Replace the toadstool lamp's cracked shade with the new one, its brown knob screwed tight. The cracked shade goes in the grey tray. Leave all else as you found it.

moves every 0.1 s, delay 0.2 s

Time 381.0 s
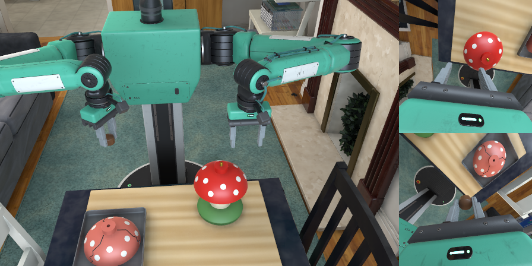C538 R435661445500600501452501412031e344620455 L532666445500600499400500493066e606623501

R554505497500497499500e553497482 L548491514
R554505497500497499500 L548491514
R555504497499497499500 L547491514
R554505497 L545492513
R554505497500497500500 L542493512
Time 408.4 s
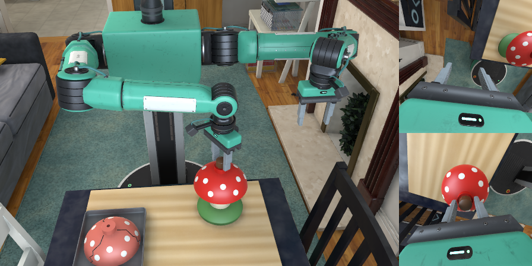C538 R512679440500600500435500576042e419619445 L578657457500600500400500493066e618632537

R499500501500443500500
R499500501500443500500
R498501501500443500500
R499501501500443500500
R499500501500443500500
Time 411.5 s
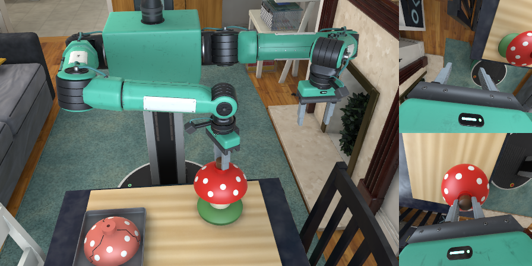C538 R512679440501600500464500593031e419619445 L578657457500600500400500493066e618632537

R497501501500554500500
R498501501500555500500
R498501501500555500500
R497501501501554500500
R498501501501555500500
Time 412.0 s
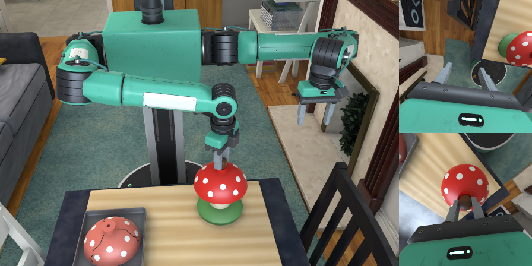C538 R512679440501600500559500581031e419615446 L578657457500600500400500493066e618632537

R498501501500555500500
R498501501500555500500e504486505
R498501501500554500500
R498501501500554500500
R498501501500555500500
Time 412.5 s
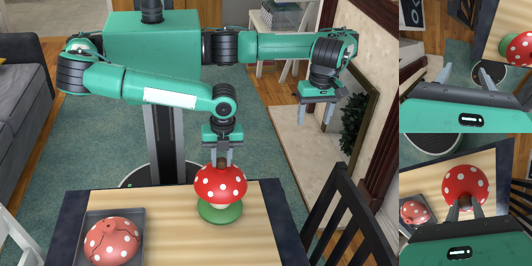C538 R512679440501600500600499493031e420609448 L578657457500600500400500493066e618632537

R498501501500554500500
R498501501500547500500
R498501501500537500500
R498501500500526500500
R498501500500517500500
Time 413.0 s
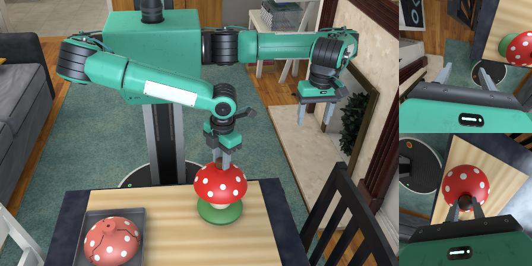C538 R512680440500600500556500417031e422603451 L578657458500600500400500493066e618632537

R498501501500509500500
R499501501500504500500
hold
R499501501
hold
hold
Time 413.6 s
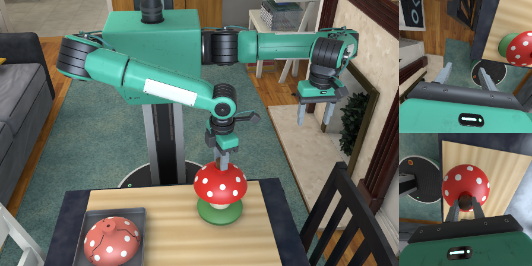C538 R512680440500600500538500408031e423601452 L578657457500600500400500493066e618632537

R499501501500501500530
hold
hold
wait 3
R499496501500500500508
R499487501
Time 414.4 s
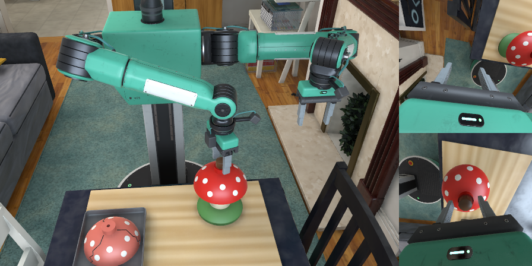C538 R512680440500600500537500407061e423601452 L578657457500600500400500493066e618632537

R496475502500500500517
R491464503
R481461505500500499516
R467467508
R457475509500500500508
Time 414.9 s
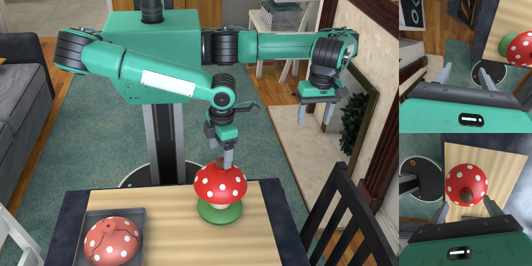C538 R511670440500600500537500407086e420596453 L578657457500600500400500493066e618632537

R454480510
R460485510
R470489508
R481494505
hold
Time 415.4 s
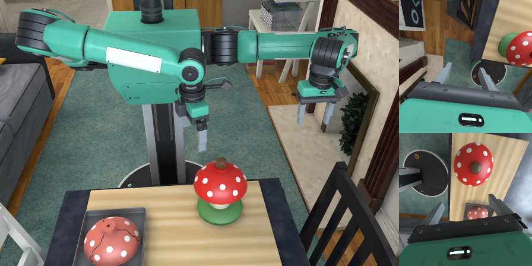C538 R491656445501600500538499407110e399586455 L578657457500600500400500493066e618632537

hold
hold
hold
hold
hold
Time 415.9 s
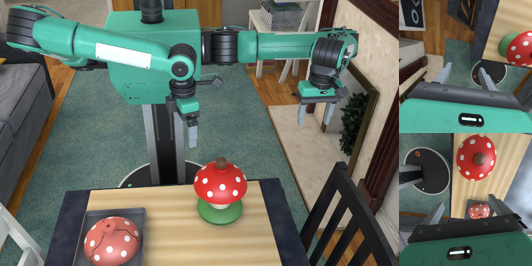C538 R487655446501600500538500407110e395584456 L578657457500600500400500493066e618632537

hold
hold
hold
hold
hold
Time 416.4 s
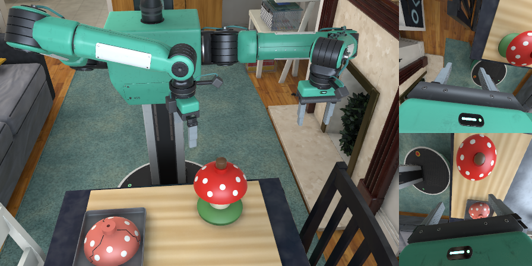C538 R487655446500600500538500407110e395584456 L578657457500600500400500493066e618632537

hold
hold
hold
hold
hold
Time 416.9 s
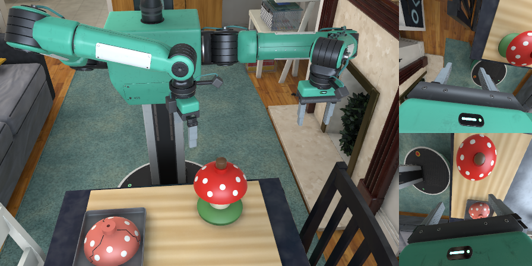C538 R487655446500600500538500407110e395584456 L578657457500600500400500493066e618632537

done
